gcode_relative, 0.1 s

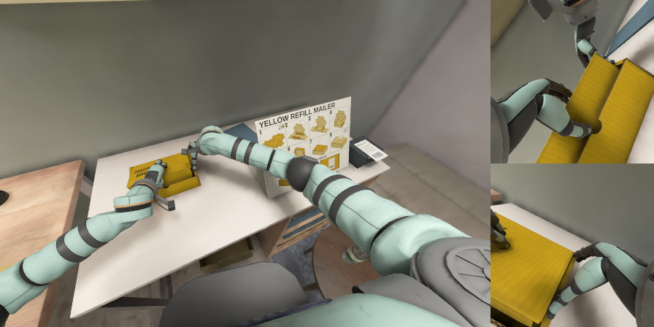R 581 99 75, -7 40 -91, 98 18 0, 81, tips 12 -16 99, 18 91 103, 3 90 105. L 501 195 95, 51 12 -85, -85 20 -48, 53, tips 14 -6 105, 17 -74 105, 3 -70 105. Base. Head -12 46. Camera 101 -17 575, 63 -14 -76, -21 -98 1

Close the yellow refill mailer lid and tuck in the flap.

T1 M100 (index) 0.0 -1.4 -0.2
T2 G91 G1 X0.0 Y0.0 Z0.0 A0.0 B0.0 C0.0 S37.8
